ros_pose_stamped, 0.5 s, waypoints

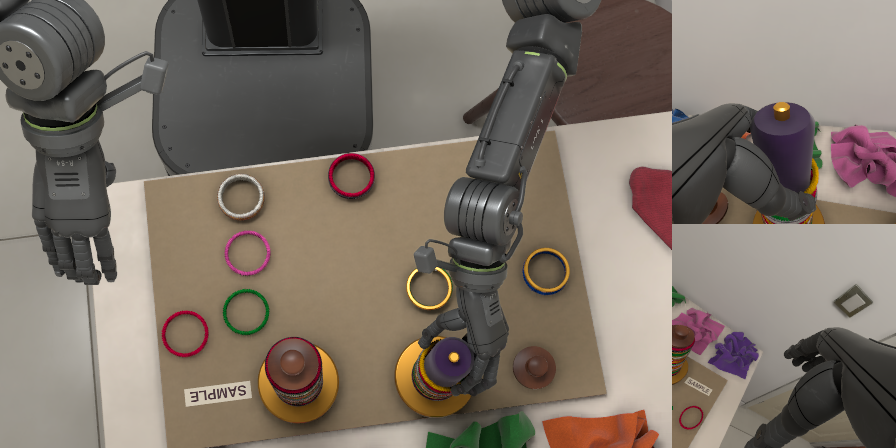R 563 -80 469, 0 0 -100, 100 0 0, 81, tips 13 -10 103, 18 89 104, 3 90 105, -11 90 102, -24 88 86. L 664 263 165, 41 -48 -78, -81 -58 -6, 56, tips 14 -6 105, 20 -72 106, 5 -77 106, -8 -35 50, -18 -34 45. Camera 802 122 1370, -25 1 -97, 2 100 1
right_pose: {position: {x: 0.5629, y: -0.0801, z: 0.4685}, orientation: {x: 0.707, y: 0.707, z: -0.001, w: 0.000}}
right_gripper: {position: 0.0806}
right_thumb: {thumb_x: 0.0125, thumb_y: -0.0103, thumb_z: 0.1033}
right_index: {index_x: 0.0178, index_y: 0.0890, index_z: 0.1043}
right_middle: {middle_x: 0.0033, middle_y: 0.0896, middle_z: 0.1053}
right_ring: {ring_x: -0.0106, ring_y: 0.0899, ring_z: 0.1022}
right_little: {little_x: -0.0237, little_y: 0.0878, little_z: 0.0858}
left_pose: {position: {x: 0.6644, y: 0.2627, z: 0.1647}, orientation: {x: 0.835, y: -0.438, z: 0.308, w: 0.125}}
left_gripper: {position: 0.0563}
left_thumb: {thumb_x: 0.0136, thumb_y: -0.0058, thumb_z: 0.1047}
left_index: {index_x: 0.0201, index_y: -0.0724, index_z: 0.1059}
left_middle: {middle_x: 0.0054, middle_y: -0.0770, middle_z: 0.1055}
left_ring: {ring_x: -0.0081, ring_y: -0.0345, ring_z: 0.0497}
left_little: {little_x: -0.0177, little_y: -0.0341, little_z: 0.0447}

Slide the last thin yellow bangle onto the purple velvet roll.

right_pose: {position: {x: 0.5628, y: -0.0803, z: 0.4685}, orientation: {x: 0.707, y: 0.707, z: -0.001, w: 0.000}}
left_pose: {position: {x: 0.6645, y: 0.2629, z: 0.1502}, orientation: {x: 0.836, y: -0.438, z: 0.308, w: 0.124}}
left_gripper: {position: 0.0566}
left_thumb: {thumb_x: 0.0133, thumb_y: -0.0048, thumb_z: 0.1047}
left_index: {index_x: 0.0201, index_y: -0.0718, index_z: 0.1059}
left_middle: {middle_x: 0.0058, middle_y: -0.0781, middle_z: 0.1055}
left_ring: {ring_x: -0.0083, ring_y: -0.0342, ring_z: 0.0501}
left_little: {little_x: -0.0172, little_y: -0.0341, little_z: 0.0450}
